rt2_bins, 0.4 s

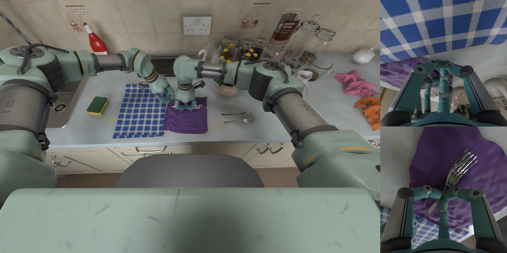R 532 20 916, 1 0 -100, -100 0 -1, 3, tips 0 -13 132, 6 4 131, -6 4 131. L 581 103 934, 7 -37 -92, 93 36 -8, 0, tips 0 5 148, 7 -4 147, -6 -2 148. Base. Head 0 60. Camera 95 1 1486, 50 0 -87, 0 -100 0

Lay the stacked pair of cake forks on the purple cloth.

0 128 128 128 128 128 128 241 128 122 130 135 132 132 123 131 130 128 128 128 128 128 128 154 128 128 128 128 128 128 128 128 128 128 128 128 128 128
